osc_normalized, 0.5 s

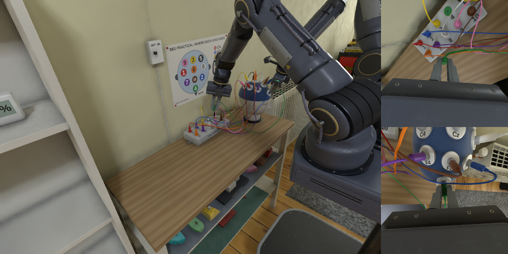R 426 -233 205, 38 -23 -90, 16 -94 30, 11. L 576 54 177, 22 11 -97, -71 -66 -24, 11. Base. Camera -1 703 577, 66 -56 -50, -68 -73 -9

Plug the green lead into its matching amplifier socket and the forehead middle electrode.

[0.000, 0.000, 0.000, 0.000, 0.000, 0.000, 1.00, 0.388, -0.152, -0.077, -0.401, -0.299, 0.260, 1.00, 0.000, 0.000, 0.000]
